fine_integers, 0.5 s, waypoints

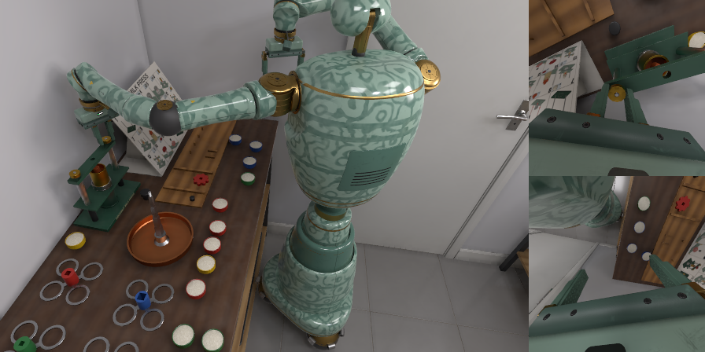R 236 159 374, 0 -1 -100, 0 100 -1, 110. L 209 756 223, 2 -1 -100, -51 86 -1, 28. Base. Camera -792 538 892, 71 -23 -67, -28 -96 4
23609,15854,37371,-13,-31400,235,11000,20934,75560,22251,-8294,30128,-164,2816,0,0,0

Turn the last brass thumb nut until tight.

23622,15827,37395,1,-31410,2,11000,20927,75489,22284,8001,30230,-313,1622,4,-8,2
